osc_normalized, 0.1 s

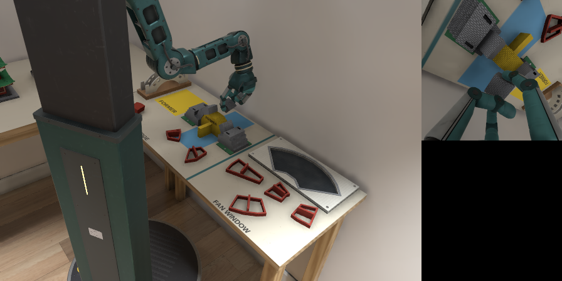R 382 -224 105, 9 24 -97, 29 92 25, 46, tips 0 30 107, 27 16 158, -28 16 158. Base. Camera -688 -501 759, 76 25 -60, 35 -93 6

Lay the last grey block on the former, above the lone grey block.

[-0.101, 0.003, 0.019, 0.054, -0.012, -0.098, 0.58, 0.000, 0.000, 0.000, 0.000, 0.000, 0.000, 0.000, 0.000, 0.000, 0.000, 0.000, 0.000]
